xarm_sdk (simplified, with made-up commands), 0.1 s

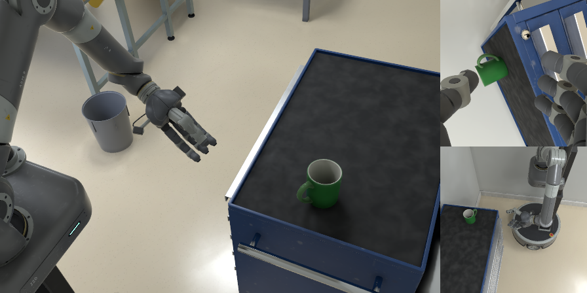R 255 462 190, 86 -23 -45, -33 42 -84, 71, tips 0 -55 176, 30 40 178, 0 40 178, -30 40 178. Camera 726 -226 1062, -35 58 -73, 90 43 -9
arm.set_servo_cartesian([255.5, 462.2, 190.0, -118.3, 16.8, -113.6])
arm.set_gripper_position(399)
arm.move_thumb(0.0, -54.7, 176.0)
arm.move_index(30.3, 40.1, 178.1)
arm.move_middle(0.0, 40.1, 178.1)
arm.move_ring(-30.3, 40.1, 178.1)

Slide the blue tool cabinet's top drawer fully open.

arm.set_servo_cartesian([267.6, 462.6, 137.2, -108.4, 10.4, -101.7])
arm.set_gripper_position(321)
arm.move_thumb(0.0, -42.7, 176.0)
arm.move_index(30.3, 36.1, 178.1)
arm.move_middle(0.0, 36.1, 178.1)
arm.move_ring(-30.3, 36.1, 178.1)
